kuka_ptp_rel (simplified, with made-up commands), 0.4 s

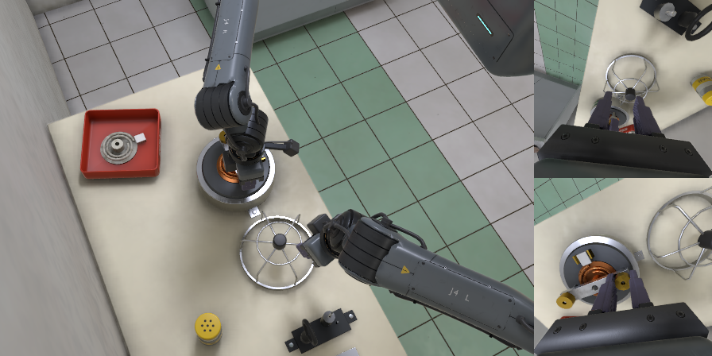R joints 56 13 -85 75 -77 -31 157, 432 -35 102, 0 0 -100, 18 98 0, 25. L joints 52 54 -81 114 -56 -21 62, 381 168 168, 9 -33 -94, 96 28 0, 39. Torso joints 770. Base. Camera 642 432 1219, -20 -37 -91, -91 41 4

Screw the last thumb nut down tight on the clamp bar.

R: PTP_REL {A1 -0.76, A2 -0.10, A3 1.24, A4 -0.22, A5 -0.58, A6 -1.02, A7 6.30}
R: GRIP(38.3)
